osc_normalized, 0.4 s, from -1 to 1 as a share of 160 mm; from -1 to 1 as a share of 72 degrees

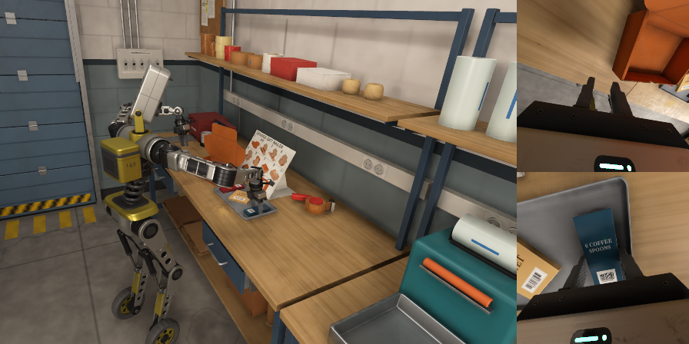R 386 -462 20, 11 -3 -99, -25 -97 0, 55. L 462 215 163, 0 -26 -97, 0 -97 26, 30. Base. Camera -782 -1397 890, 71 57 -41, 65 -76 7

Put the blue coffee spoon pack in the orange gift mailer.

[0.011, 0.060, 0.214, 0.000, 0.000, 0.000, 0.13, 0.000, 0.000, 0.000, 0.000, 0.000, 0.000, 0.45, 0.000, 0.000, 0.000]
